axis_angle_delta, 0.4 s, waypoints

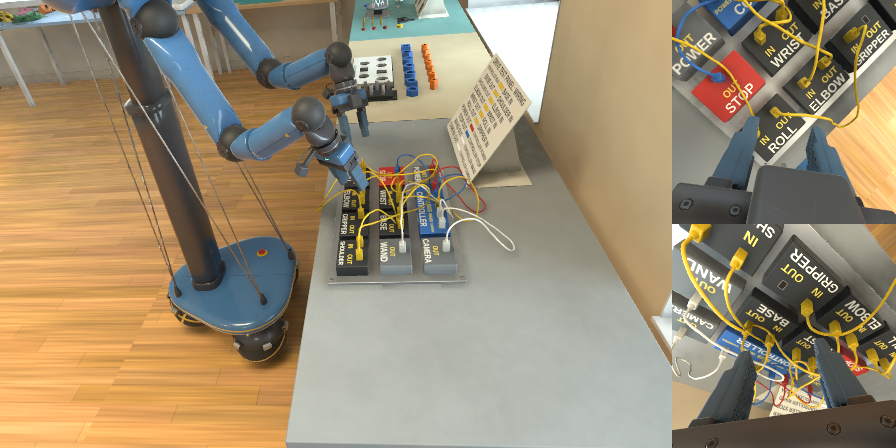R 570 -458 187, 36 21 -91, -73 67 -13, 58. L 571 -210 188, 17 -34 -92, -82 -57 6, 49. Base. Camera 651 -1453 807, -11 79 -60, 99 7 -9

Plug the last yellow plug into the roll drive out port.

right position: -0.9 -0.6 0.6; rotation: 0.15 0.07 -0.99 30.7; gripper: 9.2
left position: -1.0 -2.6 0.8; rotation: 0.06 -0.10 0.99 28.9; gripper: 9.0
base: 0.0 0.0 0.0
